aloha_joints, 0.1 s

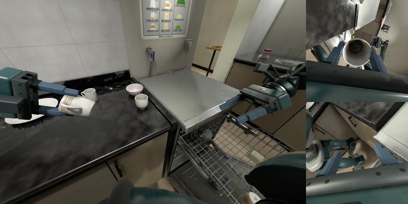R joints 37 117 -45 114 -16 73 104, 299 -342 987, 10 80 -59, 92 -30 -25, 81. L joints 72 71 -51 118 133 -62 48, 390 147 1051, 9 -88 -47, 0 -47 88, 61. Torso joints 284. Base. Head -14 37. Camera 114 -21 1226, 78 -19 -60, -24 -97 0
[1.251, 1.234, -0.885, 2.062, 2.318, -1.081, 0.830, 0.55, 0.651, 2.045, -0.793, 1.995, -0.285, 1.281, 1.818, 0.74, 0.284, 0.000, 0.000, 0.000, -0.245, 0.645]

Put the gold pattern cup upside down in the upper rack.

[1.216, 1.208, -0.892, 2.109, 2.311, -0.937, 0.904, 0.50, 0.665, 1.931, -0.725, 2.050, -0.217, 1.196, 1.834, 0.74, 0.284, 0.000, 0.000, 0.000, -0.242, 0.645]
